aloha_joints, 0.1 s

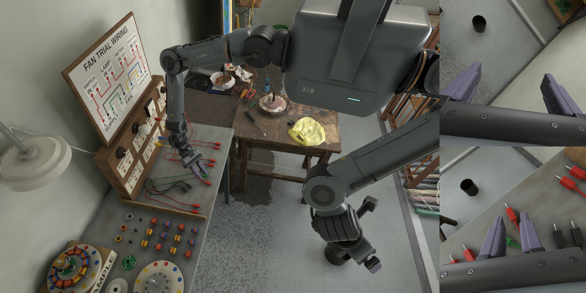R joints 3 78 -78 82 2 37 -155, 205 -438 53, 26 66 -70, 93 -37 0, 25. L joints 120 -5 -140 89 -75 41 123, 457 152 387, -22 48 -85, 67 71 22, 94. Torso joints 608. Camera 771 -65 1040, -59 -28 -76, -39 92 -4
[2.088, -0.090, -2.435, 1.553, -1.306, 0.714, 2.145, 1.00, 0.058, 1.356, -1.356, 1.435, 0.040, 0.651, -2.698, 0.27, 0.608]

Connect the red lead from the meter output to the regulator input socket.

[2.088, -0.089, -2.436, 1.554, -1.306, 0.713, 2.144, 1.00, 0.064, 1.339, -1.357, 1.439, 0.032, 0.629, -2.700, 0.27, 0.608]
